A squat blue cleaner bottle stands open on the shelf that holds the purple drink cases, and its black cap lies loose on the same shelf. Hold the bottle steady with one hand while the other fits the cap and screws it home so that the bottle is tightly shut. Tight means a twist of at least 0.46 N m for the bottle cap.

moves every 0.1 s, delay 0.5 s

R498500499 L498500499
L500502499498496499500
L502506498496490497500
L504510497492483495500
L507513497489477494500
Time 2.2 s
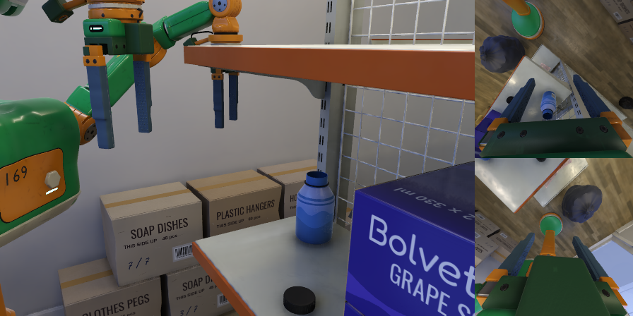C517 R462531375500600501470501405080e418493359 L493541454501600500530499595080e448502467

L509514496486474494500
L509514495484473494500
L509512495482473496500
L509511494480474498500
L508509494479475499500
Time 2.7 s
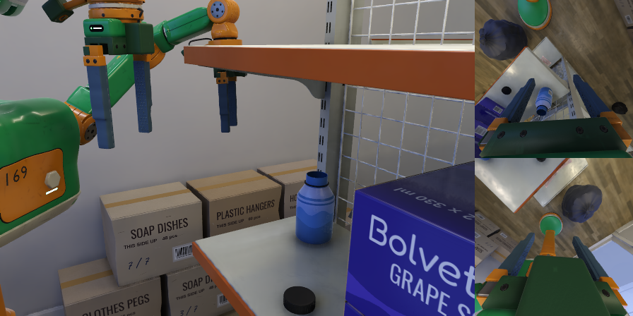C517 R462531375500600501470501405080e419494359 L496546453508599490507509599080e446505474

L507508495478477501500
L506507495477478503500
L506506495476479504500
L505506496476481506500
L505506496475482508500
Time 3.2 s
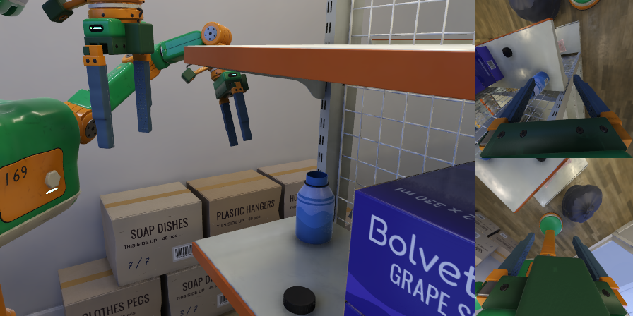C517 R462531375500600501470501405080e419494359 L502553450525590464461543581080e440516486

L505507496474483510500
L505509497474485512500
L508511498475485513500
L511515498477484514500
L514519497477483515500
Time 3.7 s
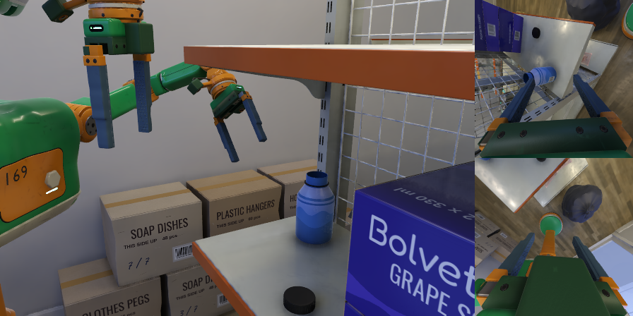C517 R462531375500600501470501405080e419494359 L506556448535572441435564540080e438530492

L517521497478482515500
L519521497479482515500
L520520496478481515500
L518518496480483513500
L515515495483486511500
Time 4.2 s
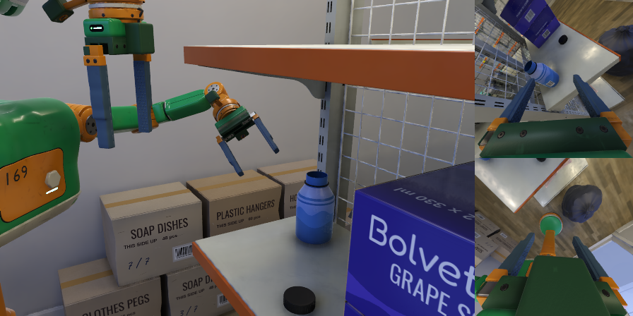C517 R462531375500600501470501405080e419494359 L513564447543546422414549482080e437549493

L512510494487490508500
L510507492491494505500
L506504494495497503500
hold
L499500499500499500500
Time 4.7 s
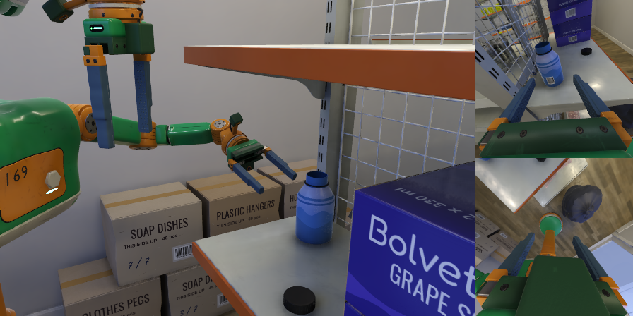C517 R462531375500600501470501405080e419494359 L523575445557528423418510443080e437559489

L498499499
hold
hold
hold
hold
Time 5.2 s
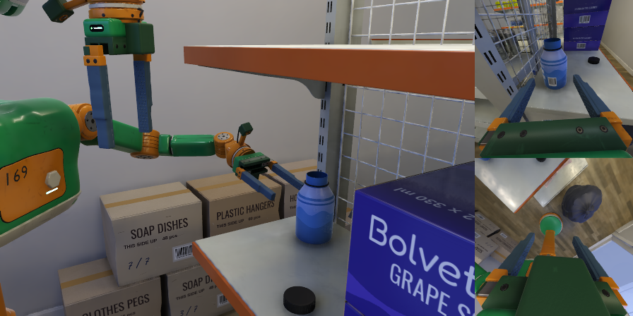C517 R462531375500600501470501405080e419494359 L527577442560524424422500438080e439562487

L497499499
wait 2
L498499498
L503501493
L508504485
L514507477
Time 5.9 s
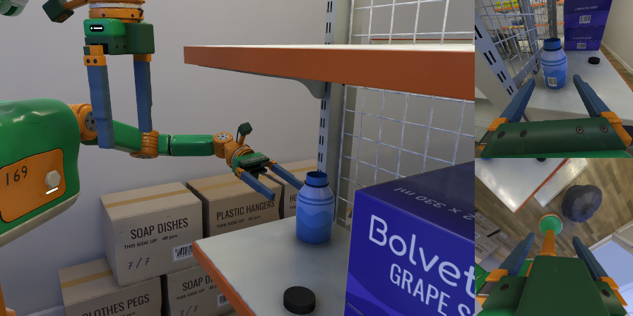C517 R462531375500600501470501405080e419494359 L527577442561524424422500438080e439562487

L519508473
L520508472
L518507473
L514506478
L510504484
L506503489
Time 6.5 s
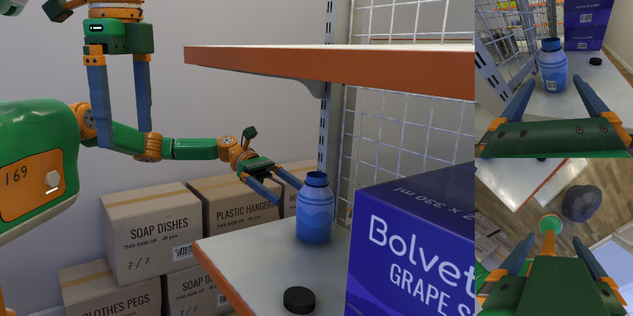C517 R462531375500600501470501405080e419494359 L531579437560524424422500438080e443564484

L504502491
hold
hold
hold
hold
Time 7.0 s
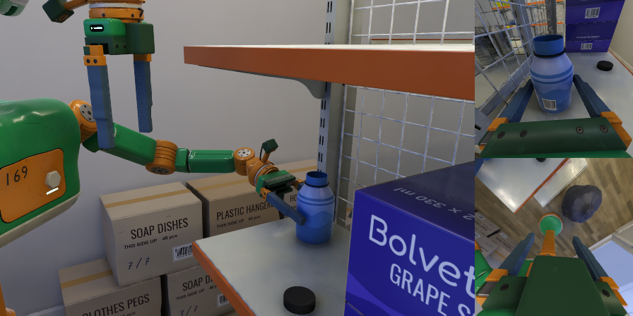C517 R462531375500600501470501405080e418493359 L541583424560524424422500438080e453567472

L498499499500500500460
L498499499500500500460
L498499499500500500460
L498499499500500500490
L498499499500500500490
L498499499500500500490
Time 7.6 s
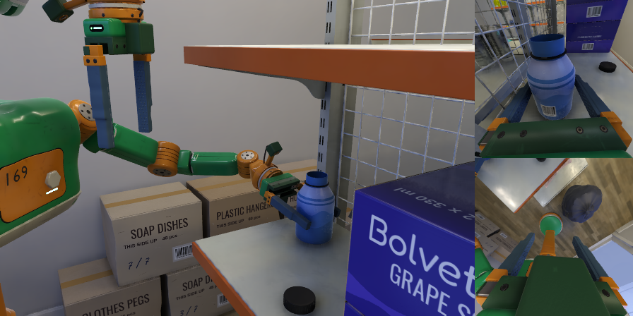C517 R462531375500600501470501405080e419494359 L542583422561524424422500438080e454568471

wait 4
R507507499500498497500 L495496499500501500500
R518514499501495493500e506504492 L491492498500502500500
R529521499501493490500e511507487 L485491493500505499500
R536526499501493488496e515510486 L479491487500508499500
R539530499500493488500e518514487 L471492479500511500500
R540532499500493488500 L463495472500514500500
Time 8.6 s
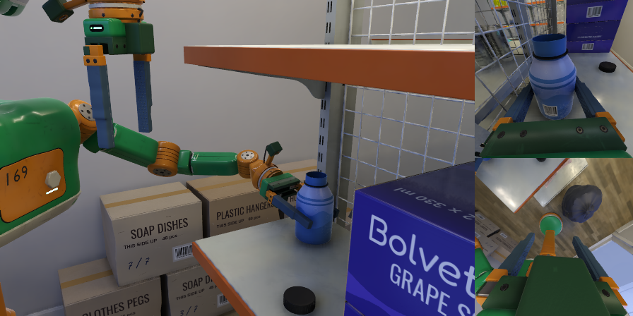C517 R464532375501600501471501404080e419494359 L542583422560524424421500438071e454567471

R539534500500494489500 L458496469499517500500e496500504
R537535499499494489500e518520496 L456497468499518500500
R536535500499493488500e518522495 L454498469500518500500
R536535500499492488496 L453497470500518500500
R536535500498491487500 L452497472499518500500
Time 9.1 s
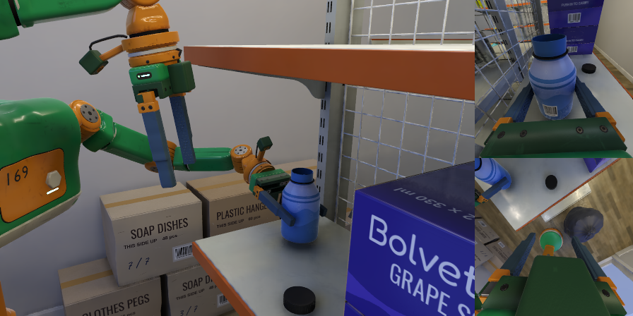C517 R484547374519598502484506401076e426500352 L530580414547525415413500451071e450567475

R536534500498490485500 L451497474499517500500
R532530501498490486500 L450498475499517500500
R525525501498492488500e511524497 L451498477500516499500
R517519501499494491500 L451499478500515499500
R511514500499497494497 L452501478499514500500
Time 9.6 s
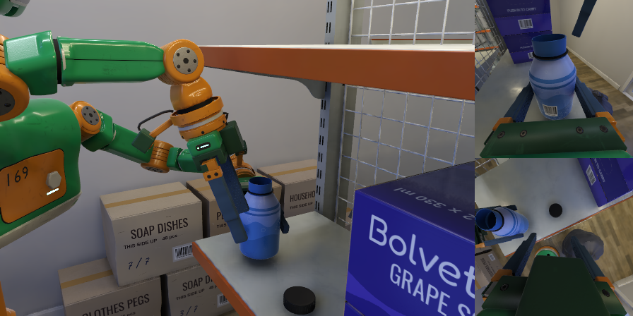C517 R505567374537593503498504400072e435511351 L506579398518524405402500481071e448568477

R505507500499499497497 L458503480499512501500
L465504483500510500500
L474504486500508500500
R498500499 L482504489500506500500
L490502494
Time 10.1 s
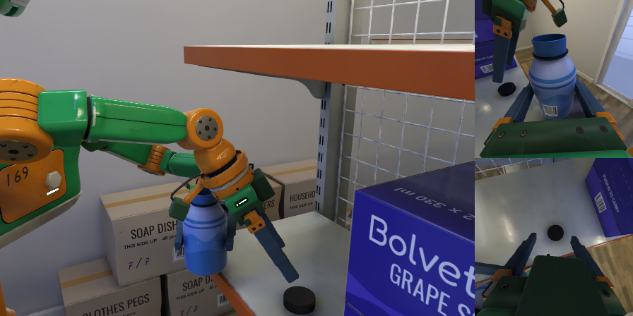C517 R518580374553585506512500401069e440521350 L481579386492524403400500509071e446570477

L495500498500502500500
hold
hold
hold
hold
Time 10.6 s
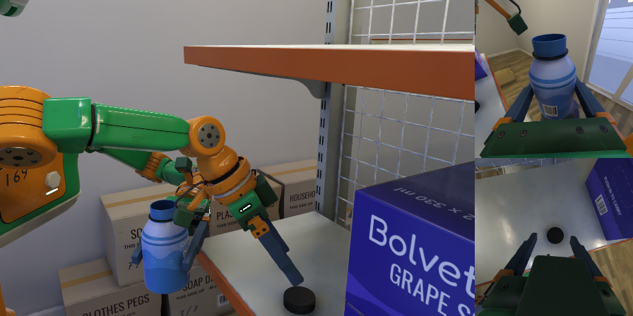C517 R519580374553585506512500401069e440522350 L469582379480524405402500521071e447573474

R496499499
R495499498
hold
hold
R498501499
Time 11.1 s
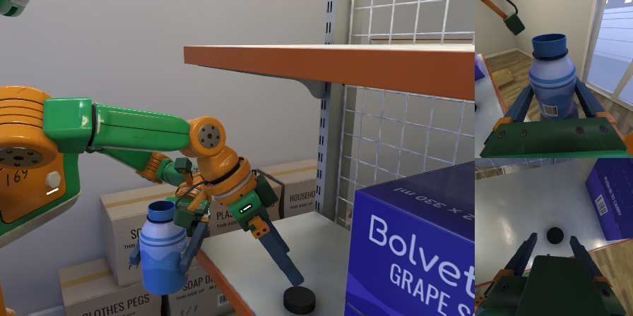C517 R519580374553585506512500401069e440522350 L469582379478524405402500522071e447573473

R502508498
R506516497500500500497
R508523498
R508525499e506529509
R505521500e504525509
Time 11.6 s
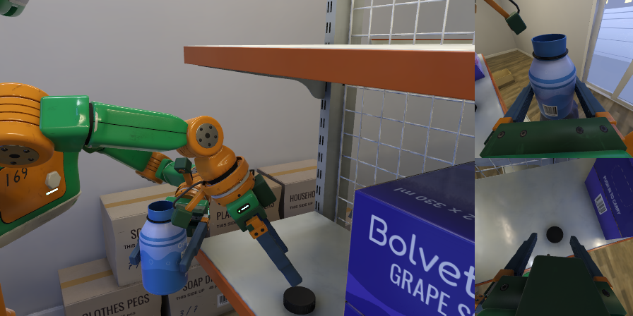C517 R518581374553585506512500401069e440522349 L469582379479524405402500522071e447573473

R502516499e502519508
R500510499
R499507499500500499497
R498504500501500500497
hold
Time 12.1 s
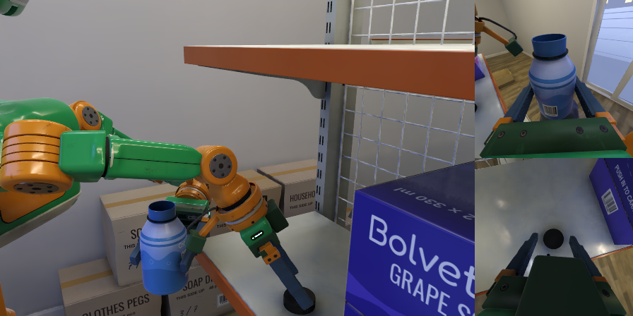C517 R523591373553585506512500401066e443531352 L469582379479524405402500522071e447573473

hold
R497500499500500500460
R497500499500500500460
R498500500500500499460
R497500500500500499490
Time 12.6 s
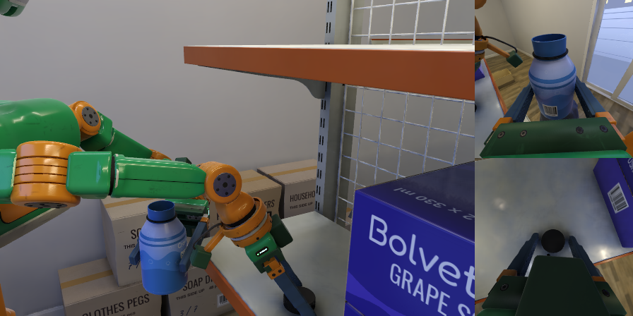C517 R524595373553585507512500401063e443537356 L469582379479524405402500522071e447573473

R497500500500500500490
R497500499500500500490
hold
R497500499
hold
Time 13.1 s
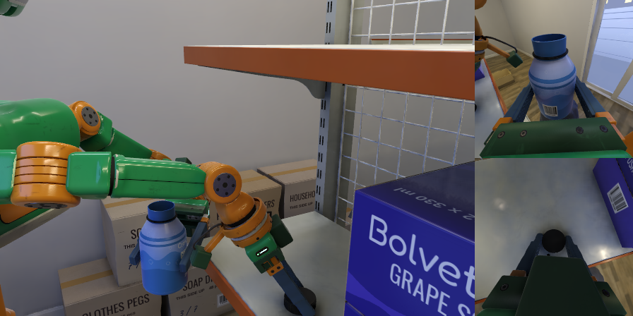C517 R524595373553584506512500401047e443537355 L469582379479524405402500522071e447573473

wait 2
R496493499
R493486499500500501500
R486479501500499502500
R478475503500497502500
R471470506500494502500
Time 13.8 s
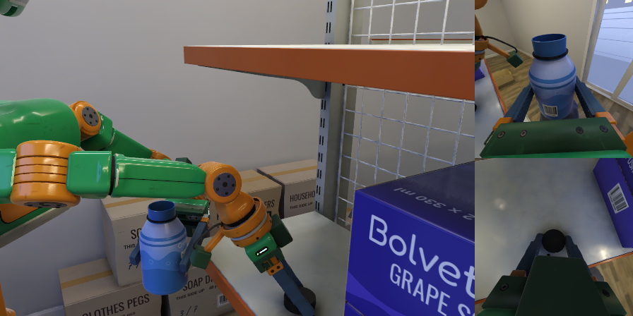C517 R524595374553584506512500401047e443537355 L469582379479524405402500522071e447573473

R466466510500493502500
R463465512500493502500
R462466512500493501500
R461467511500493500500
R460469509500494500500
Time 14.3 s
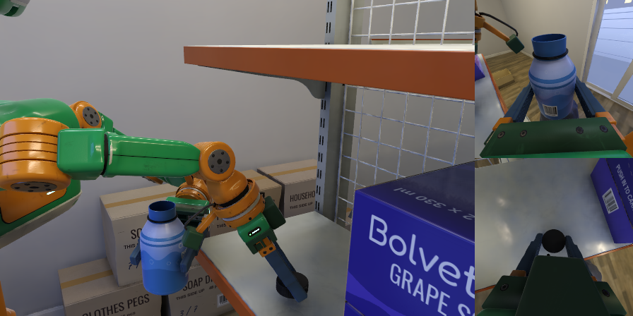C517 R520587374551586507514500401047e442528350 L469582379478524405402500522071e447573473

R458472508501495500500e477476489
R457475507501495500500
R457478506500496500500
R458483505500497499500
R465490503501497499500
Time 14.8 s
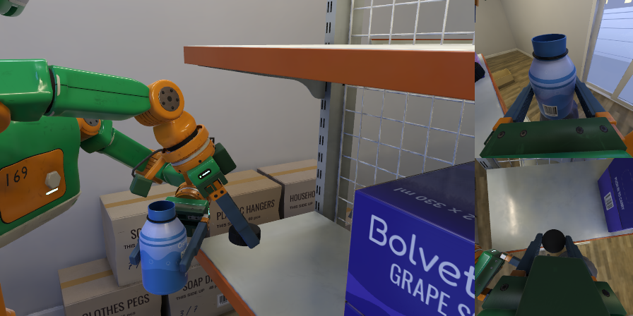C517 R499567381549586513527499404047e430508339 L469582379478524405402500522071e447573473

R473496501
R482501500
R488504500500499500500
R494504501
hold
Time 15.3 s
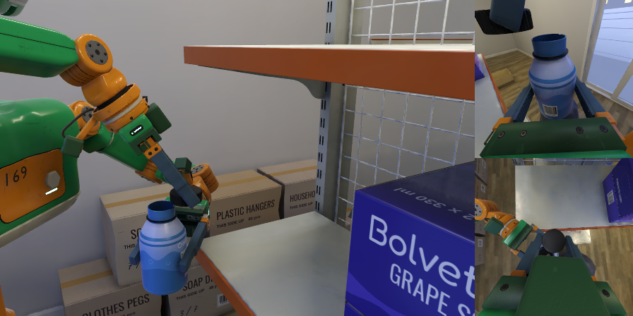C517 R477556384551584517533499406047e416498333 L469582379478524405402500522071e447573473

R498500500
hold
R498499499
hold
R500502500e500499502
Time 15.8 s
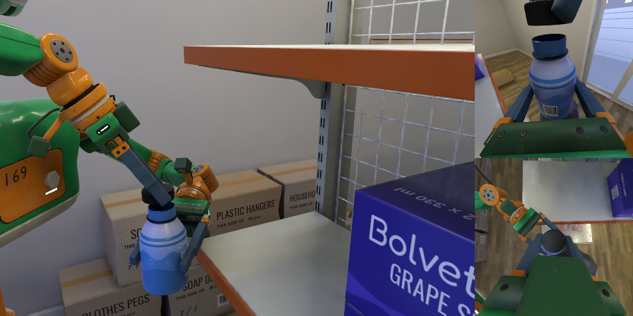C517 R471557385550584519535500406047e414498331 L469582379479524405402500522071e447573473

R502505501e503499503
R502505501e504501502
R501504500e503501501
R499503499
R498502499
R498503499
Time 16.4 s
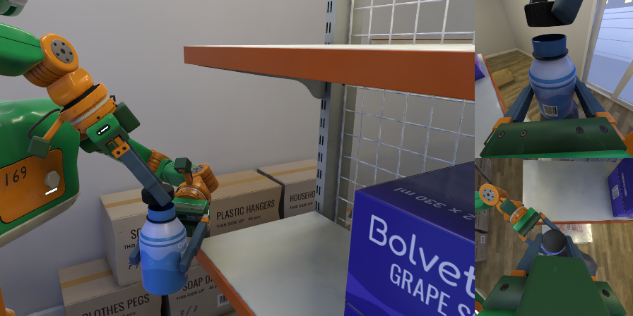C517 R471557385550584518535500406047e414497332 L469582379479524405402500522071e447573473

R498505500
R498504500
hold
hold
R498500499
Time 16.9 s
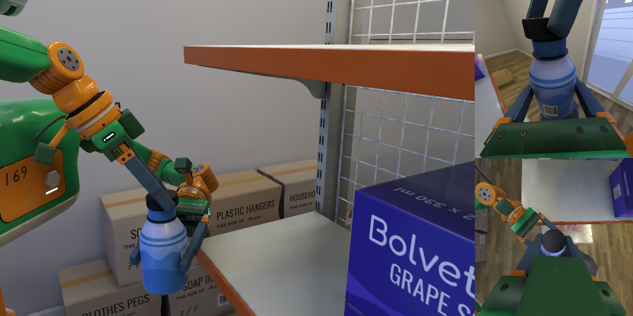C517 R472559385550584518535500406047e415497332 L469582379479524405402500522071e447573473

R498497499
hold
R498499500
R498501500
R498503500
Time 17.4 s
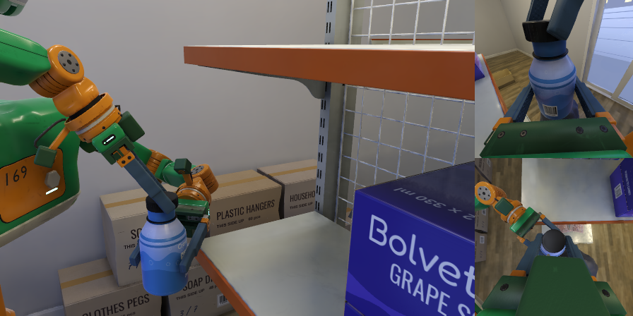C517 R472560385550584519535500406047e415497332 L469582379479524405402500522071e447573473

R498504500
R498503499
hold
hold
hold
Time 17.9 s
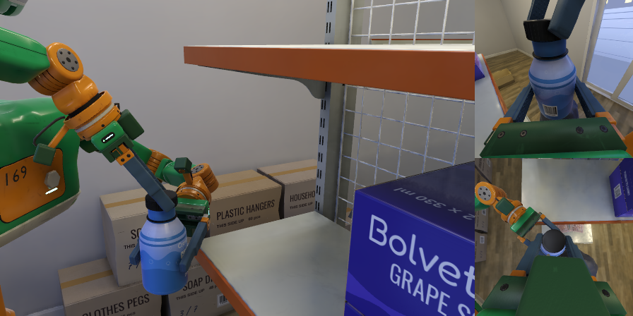C517 R472559385550584518535500406047e415497332 L469582379479524405402500522071e447573473

hold
hold
R499500500
hold
R499500500
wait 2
R498502500
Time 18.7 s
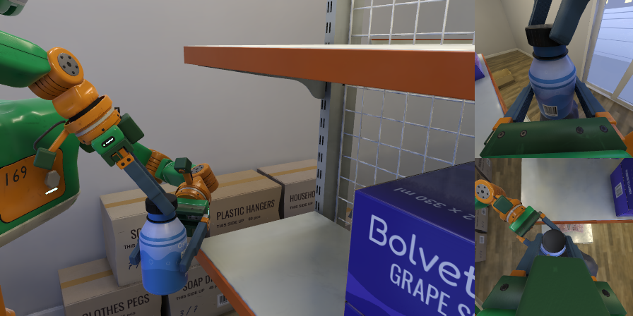C517 R472561385550584518535500406047e415498332 L469582379479524405402500522071e447573473

R498504500
hold
R498501500501500500527
R499500500501500500500
hold
R498500499
R498500499500500501500
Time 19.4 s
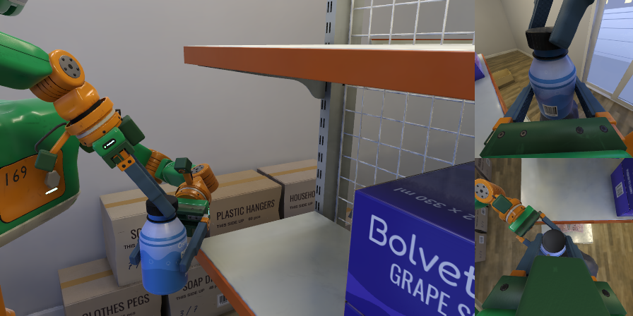C517 R472562385550584518535499406047e416498333 L469582379479524405402500522071e447573473

R498500499498500504500
R499501499496500508500
R499502499495500513500
R498502499494501516500
R498502499492501519500
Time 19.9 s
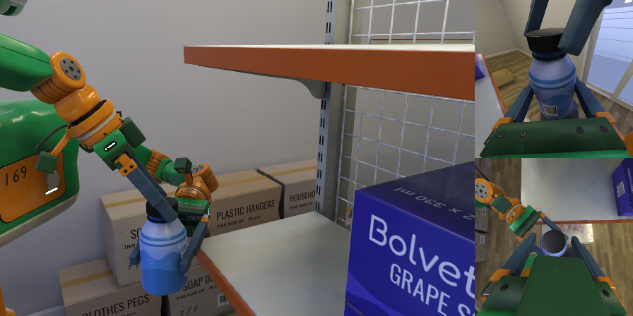C517 R472562385550585519535500406074e416498332 L469582379479524405402500522071e447573473

R497502499492500520500
R497501499493500517500
R497500498494501514500
R497499498496501510500
R497498498498501506500
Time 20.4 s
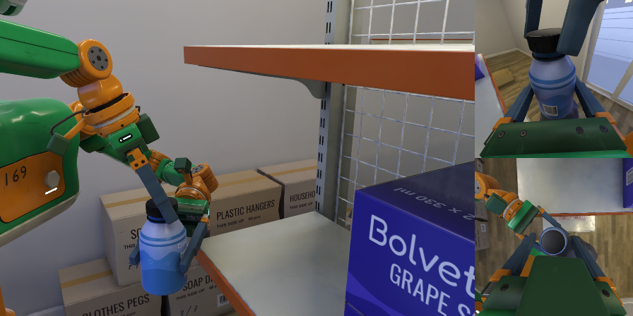C517 R472563385529595511534500406074e425501340 L469582379479524405402500522071e447573473

hold
hold
hold
hold
R497500499500500500490
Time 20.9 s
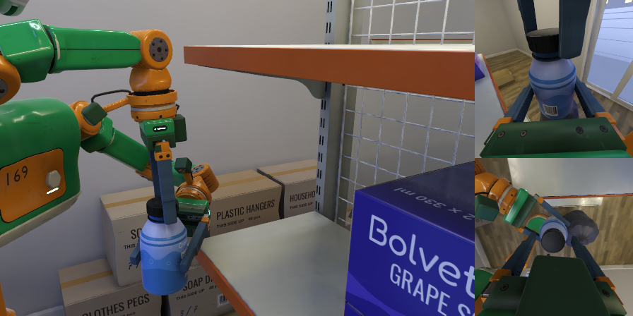C517 R471562385501600501534500406074e432506351 L469582379479524405402500522071e447573473

R497500499500500500460
R497500499500500500460
R498500499500500500460
R498500499500500500490
R498500499500503500490
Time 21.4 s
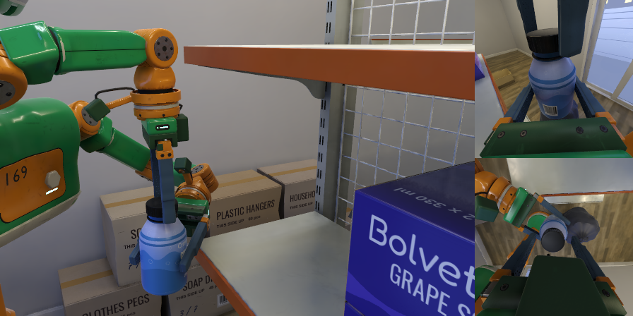C517 R471562385500600500534500406074e432506351 L469582379479524405402500522071e447573473

R498500499500516500490
R498501499500530500500
R497501500500541500500e496494507
R497500500500547500500
R497500500501549500500
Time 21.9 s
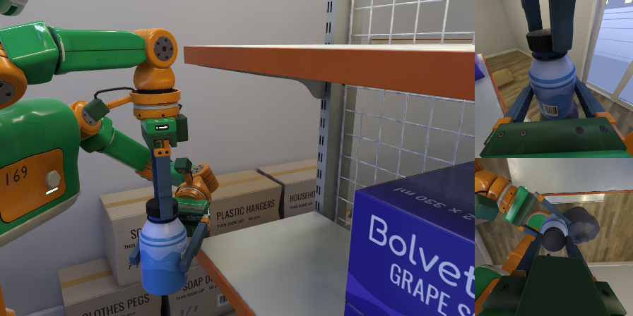C517 R470562385500600500534500406047e432506351 L469582379478524405402499522071e447573473

R498501500501550500500
R498501500502550500500e496495507
R498501500502551500500
R498500501502550499500
R498500501502550499500
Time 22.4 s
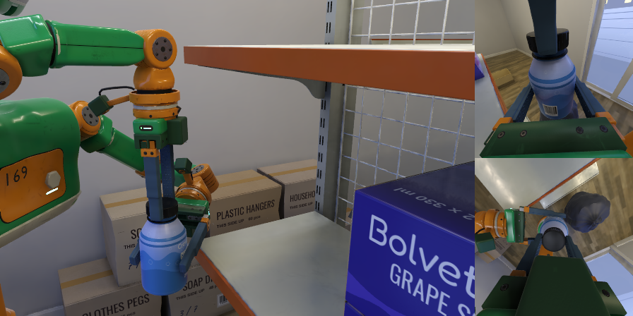C517 R470562385500600499466499406047e430503353 L469582379478524405402499522071e447573473

R498501501502550499500e501501499
R499501501501550499500e503503496
R499501500501551499500
R500501500502551498500e501501498
R499501501501550498500e502502497
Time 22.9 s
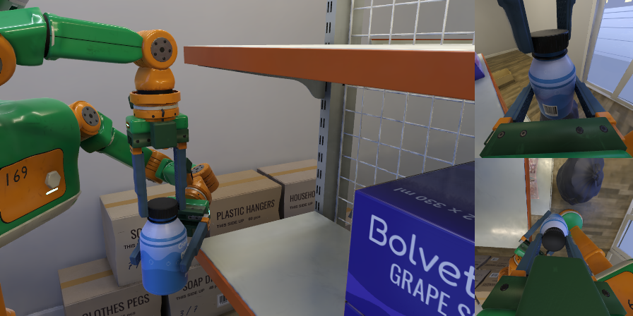C517 R470562385500600499404499473047e427501357 L469582379479524405402500522071e447573474

R499500501501550499500
R499501500501550499500e501501500
R500501500501550498500e501502497 L497499499500500499500
R500501500501551498500
R500500500501551498500e501501499
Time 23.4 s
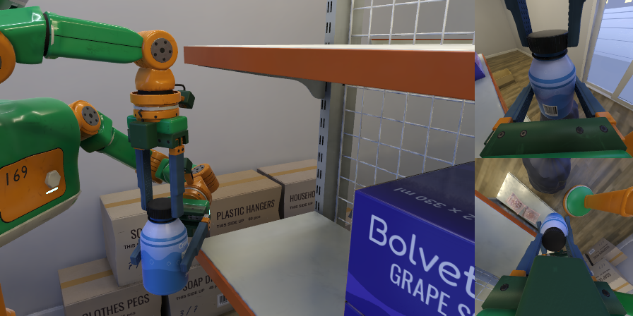C517 R470563385499600499423500563047e428501357 L469582379479524405402500522071e447573473

R500500500501550498500
R500500500501550498500e501501499
R500500500501550498500e502502498
R500501500501549498500e502502497
R500501499501543498500
